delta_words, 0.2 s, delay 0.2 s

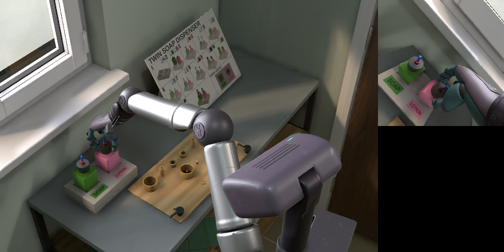R -281 1218 1261, 2 100 0, -93 2 35, 49, tips 15 15 124, 23 79 125, 7 78 125, -10 40 66, -22 39 59. Base. Camera 1354, -1 67 74, 100 1 0

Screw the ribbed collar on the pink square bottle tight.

R up 2 tipnear 1 ccw 44 tipleft 1 open 1t500500500i500501500m500500500r500500500l500500500 B500500500
